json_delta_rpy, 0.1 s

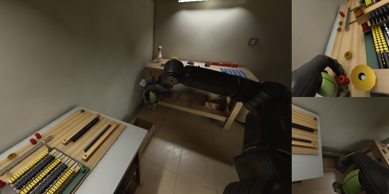R 467 -283 262, -1 0 -100, 100 0 -1, 30, tips 15 24 124, 24 69 125, 6 69 125, -10 40 66, -21 39 59. L 451 640 43, 0 0 -100, -92 40 0, 31, tips 15 -24 124, 23 -69 125, 6 -70 125, -10 -40 66, -21 -39 59. Base. Camera 100 -43 590, 73 -42 -54, -50 -87 0

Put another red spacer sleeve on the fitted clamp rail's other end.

{"left": {"position": {"x": 0.1, "y": 0.2, "z": -0.5}, "rotation": {"roll": 0.3, "pitch": 0.1, "yaw": 0.0}, "grip": 0.33}}
